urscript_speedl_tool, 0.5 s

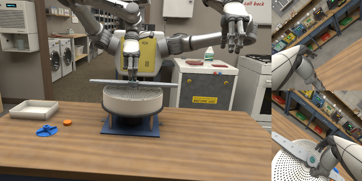R -3 202 833, 0 100 0, -6 0 -100, 67, tips 12 9 134, 26 93 135, 7 93 135, -11 44 71. L 311 60 694, 0 100 0, 6 0 100, 104, tips 9 10 133, 26 -112 135, 6 -113 135, -11 -44 71. Base. Camera 1245, 1 31 95, 100 -4 0

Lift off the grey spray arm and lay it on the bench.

speedl(in_tool([0.003, 0.000, 0.032, 0.00, 0.00, 0.00]), a=5) # right
rq_move(114) # right
set_thumb([0.003, 0.010, 0.000]) # right
set_index([0.000, -0.010, 0.000]) # right
set_middle([0.000, -0.010, 0.000]) # right
set_ring([0.000, 0.000, 0.000]) # right
speedl(in_tool([0.000, 0.000, 0.000, 0.00, 0.00, 0.00]), a=5) # left
rq_move(0) # left
set_thumb([0.000, 0.000, 0.000]) # left
set_index([0.000, 0.000, 0.000]) # left
set_middle([0.000, 0.000, 0.000]) # left
set_ring([0.000, 0.000, 0.000]) # left
set_base([0.000, 0.000, 0.000])
